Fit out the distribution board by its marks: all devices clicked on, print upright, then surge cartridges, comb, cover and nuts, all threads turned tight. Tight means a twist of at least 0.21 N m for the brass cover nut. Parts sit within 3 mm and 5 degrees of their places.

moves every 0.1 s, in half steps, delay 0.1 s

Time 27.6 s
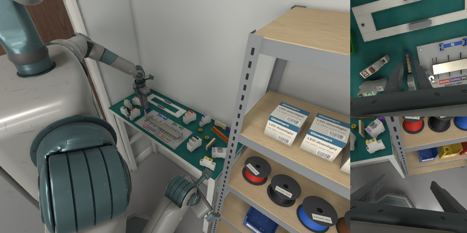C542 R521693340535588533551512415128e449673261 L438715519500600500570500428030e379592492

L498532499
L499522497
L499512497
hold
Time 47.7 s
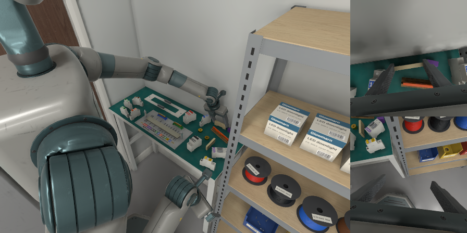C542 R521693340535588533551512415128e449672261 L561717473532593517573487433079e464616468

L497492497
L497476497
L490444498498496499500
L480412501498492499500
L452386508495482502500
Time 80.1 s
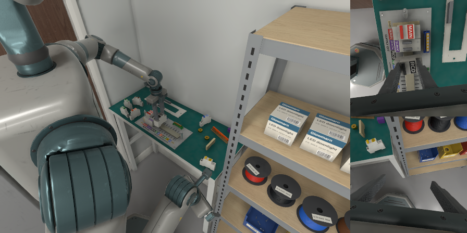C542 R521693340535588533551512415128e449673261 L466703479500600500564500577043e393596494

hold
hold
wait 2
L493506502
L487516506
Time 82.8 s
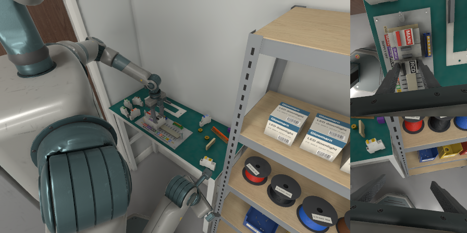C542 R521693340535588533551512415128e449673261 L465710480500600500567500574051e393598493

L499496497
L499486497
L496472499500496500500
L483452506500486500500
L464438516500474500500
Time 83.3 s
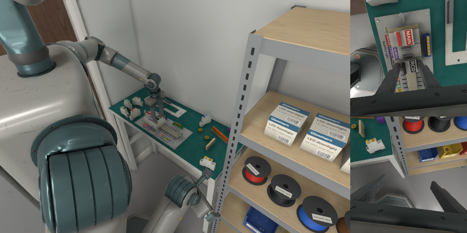C542 R521693340535588533551512415128e449673261 L464707480500600500566500575051e392597493

L432444532500452500500
L402458547500432500500
L378478557500414500500
L365488565500404500509
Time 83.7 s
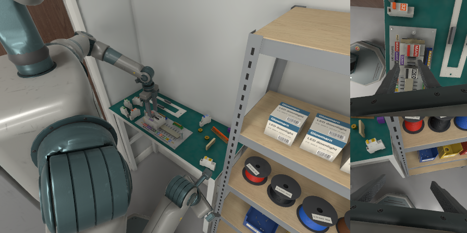C542 R521693340535588533551512415128e449673261 L451699487500600500539500592051e378588492

L359494569500398500500
L358496571500396500500
L356500570502396501500
L358502571502398501500
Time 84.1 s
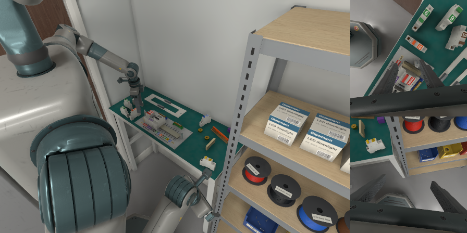C542 R521693340535588533551512415128e449673261 L429699498500600500484500599060e363579489

L364508567502404501500
L377512561500412500500
L403512547500430500500
L432508534500450500500
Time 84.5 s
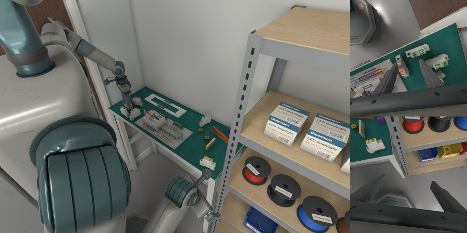C542 R521693340535588533551512415128e449673261 L410701508500600500439500579060e356572485

L461504518
L480500508
L493498502502496501500
hold
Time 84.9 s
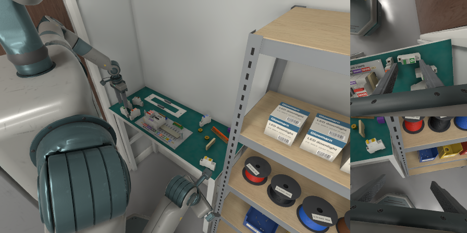C542 R521693340535588533551512415128e449673261 L405702511500600500430500572060e355571485

L499498497
hold
L500500496
L500514496
L500530496
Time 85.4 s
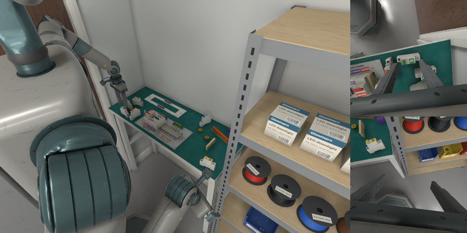C542 R521693340535588533551512415128e449673261 L405702511500600500430500571060e355571485

L499540497
L497542497
L499536497500498500500
L499526497
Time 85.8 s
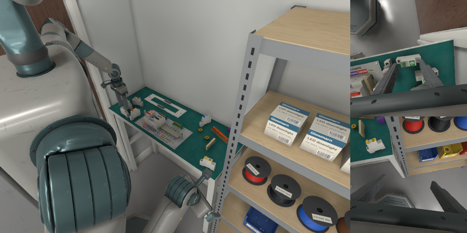C542 R521693340535588533551512415128e449673261 L405707511500600500430500571060e357574486

L499514497
L500506496500500500500
hold
L499498497500500500471
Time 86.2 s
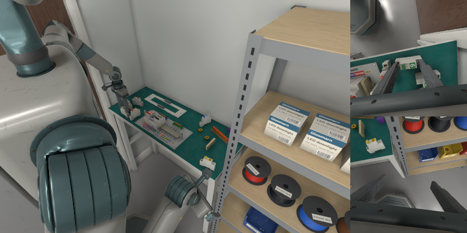C542 R521693340535588533551512415128e449673261 L405711511500600500429500571060e358576486

hold
hold
hold
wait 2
L499484497
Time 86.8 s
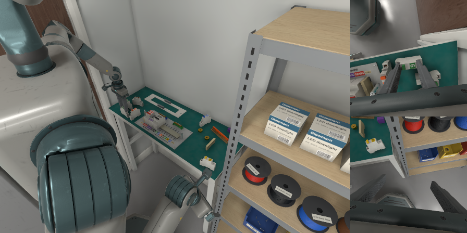C542 R521693340535588533551512415128e449673261 L405711511500600500429500571043e359576487

L499468497
L501436498
L501408496500502500500
L507384492500506500500e451444476
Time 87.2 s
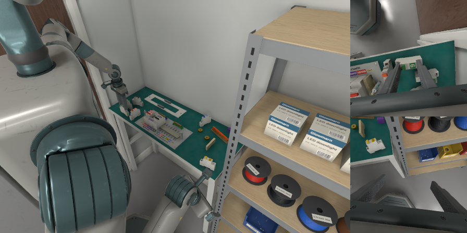C542 R521693340535588533551512415128e449673261 L405704511500600500430500571043e355572485

L518376487500512500500e450452473
L542392473500526500500
L569416457498544499500
L601450440498564499500
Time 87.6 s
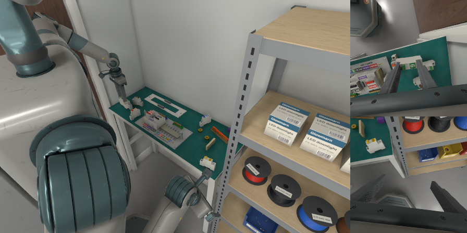C542 R521693340535588533551512415128e449673261 L408688509500600500436500576043e350566482

L625474429500580500500
L638490421500590500500
L643496419500592500500
L644496417500594500500
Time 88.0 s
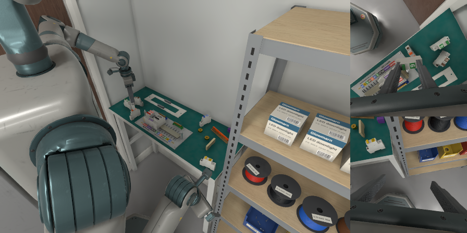C542 R521693340535588533551512415128e449673261 L427684498500600500473500596043e355570485

L645496415500594500500
L645496415499594497500
L644498417499592497500
L636502421498588499500
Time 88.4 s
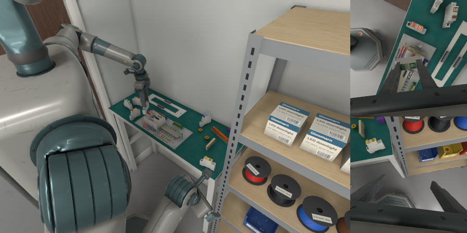C542 R521693340535588533551512415128e449673261 L450684486500600500523500597043e371581491

L625512427500580500500
L598534443500562500500e605554509
L567558457501544498500e585548502
L537582475
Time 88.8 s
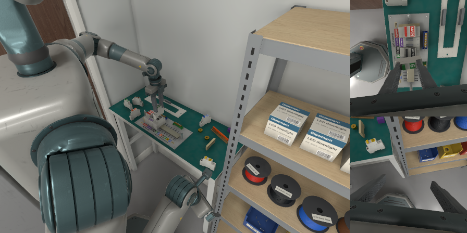C542 R521693340535588533551512415128e449673261 L470688475499600500563501578043e393593494

L516590487501512498500
L504582495
L500560496
L499534497
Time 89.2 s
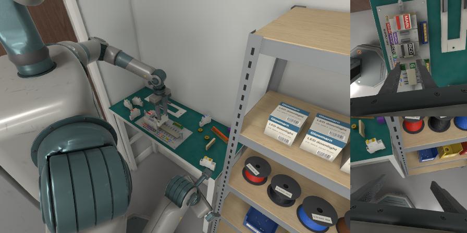C542 R521693340535588533551512415128e449673261 L472701473500600499567501574043e397598493

hold
hold
hold
hold
L494506504
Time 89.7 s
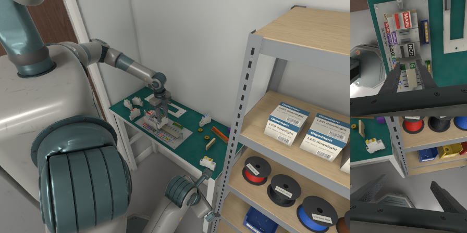C542 R521693340535588533551512415128e449673261 L472704473500600500567500574043e398600493

L490516509502500501500
L490522509
L493522506
L497518501
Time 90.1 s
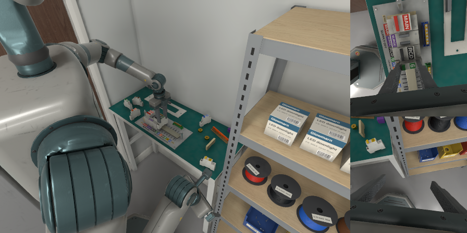C542 R521693340535588533551512415128e449673261 L471707475500600500567500574043e397601492

L499518497
L499520497
L499524497
L499522497
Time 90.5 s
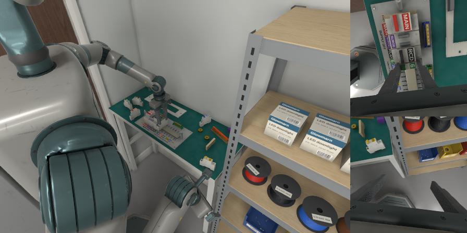C542 R521693340535588533551512415128e449673261 L471709475499600500567500575043e398603492

L499528497
hold
L498526499
L498516499
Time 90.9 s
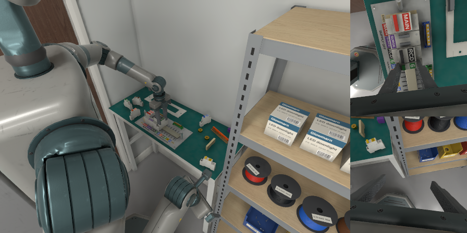C542 R521693340535588533551512415128e449673261 L471710475499600501567500575043e399603492

L498506499
L498500499
L499496497
hold
L501496498
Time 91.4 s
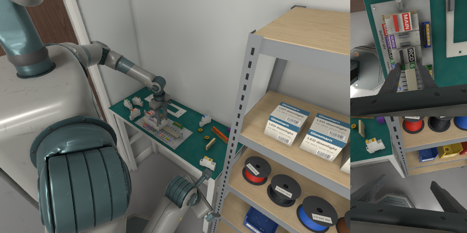C542 R521693340535588533551512415128e449673261 L471710475500600501567500575043e398603492

hold
hold
L501496498500500500510
L501496498500500500508
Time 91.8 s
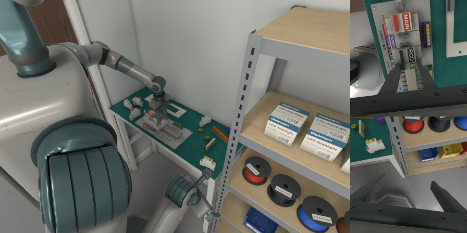C542 R521693340535588533551512415128e449673261 L471710475500600501567500575053e398603492

hold
hold
L499490497
L499478497
L507456498
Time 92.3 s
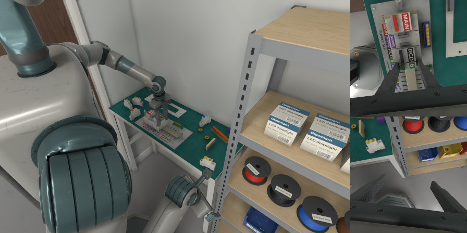C542 R521693340535588533551512415128e449673261 L471709475499600500567500575051e398602492

L524432498504502501500
L553424501507506505500
L589430501512512509500e593496503
L621450507517514513500e634510495
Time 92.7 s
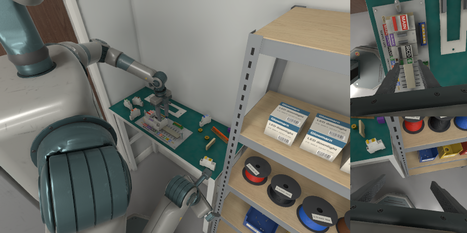C542 R521693340535588533551512415128e449673261 L474701475499600502567499574051e399600493

L644470509520516514500e667520481
L657486509522518517509e681524467
L661494509522518517500e688522453
L662500507522518517500
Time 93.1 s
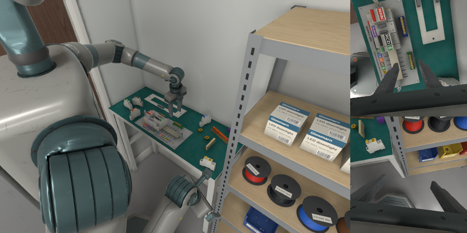C542 R521693340535588533551512415128e449673261 L497695477491599512574498567060e429603489

L662508507522518517500
L657516507522518517500
L651524507520516516500
L628524507517514513500
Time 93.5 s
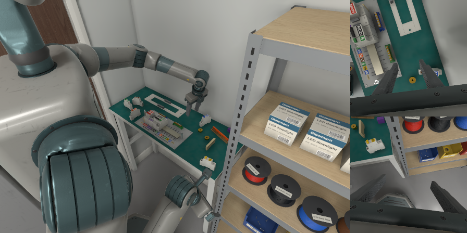C542 R521693340535588533551512415128e449673261 L523697479483596524580499560060e458606476

L595520503514512509500
L561512503509508505500
hold
hold
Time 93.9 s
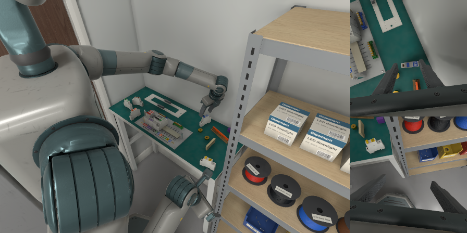C542 R522693340535588533551512415128e448673261 L538700479479593531584501555060e473608465

hold
hold
hold
hold
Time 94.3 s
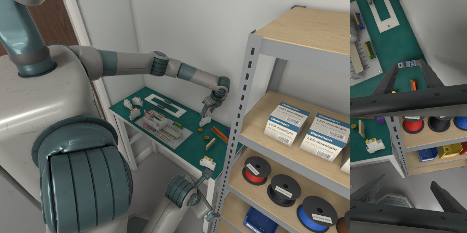C542 R521693340535588533551512415128e448673261 L539701480479593531584500554060e473608464

hold
L499514497
L499530497
L497542497
L499544497
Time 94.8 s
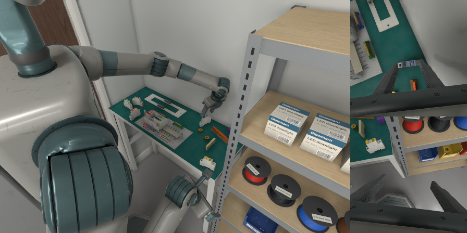C542 R521693340535588533551512415128e449673261 L539703480479593531584500554060e473609464

L496536499
L498526499
hold
hold
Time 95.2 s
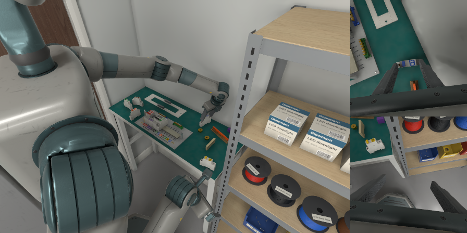C542 R521693340535588533551512415128e449673261 L539709480479593531584500554060e474612461

hold
L498500499503500499471
hold
hold
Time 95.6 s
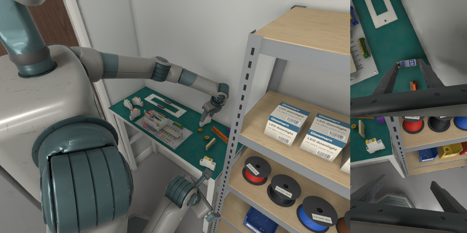C542 R521693340535588533551512415128e449673261 L539710480480593531584500554055e475612460

L498498499500500500500
hold
hold
hold
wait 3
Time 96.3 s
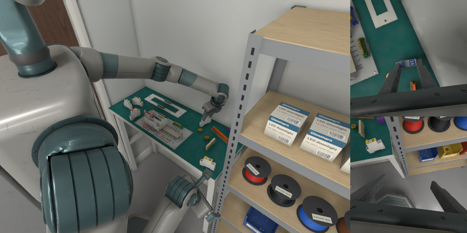C542 R521693340535588533551512415128e449673261 L539710480480593532584500554043e475613460

L497498501
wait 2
L484490498
L468478494500496500500
L438454490500492500500
L407432485500488500500
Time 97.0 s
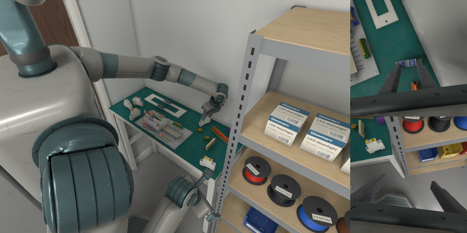C542 R522693340535588533551512415128e449673261 L536708479480593532583499555043e471611465

L377418482500486500500
L356418479498482499500
L345434476497480501500
L339454474499480502500
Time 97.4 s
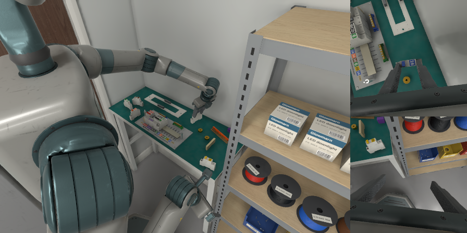C542 R521693340535588533551512415128e448673261 L521699477479593531580498560043e458607476

L339484474499480504500
L339508474499480502500
L349532476499480502500
L363546477499482502500
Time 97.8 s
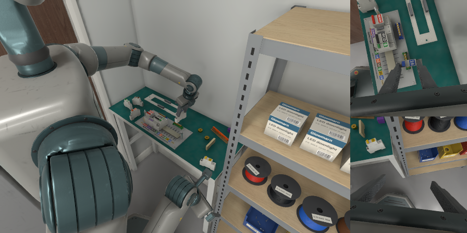C542 R521693340535588533551512415128e449673261 L494695473475593528572499569043e435605487

L394546482499486502500
L424536487
L457522490
L479510494
